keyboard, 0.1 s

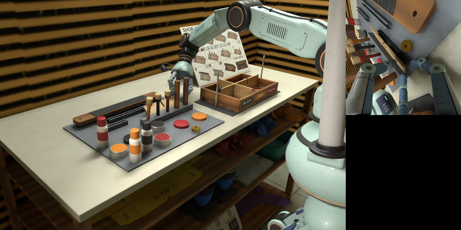R 23 483 1221, -22 73 -65, 63 62 47, 36, tips 0 -26 147, 22 13 146, -22 13 147. Base. Camera 527, 1 43 91, 100 -2 0

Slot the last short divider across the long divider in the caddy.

> a2 f1 s5 x1
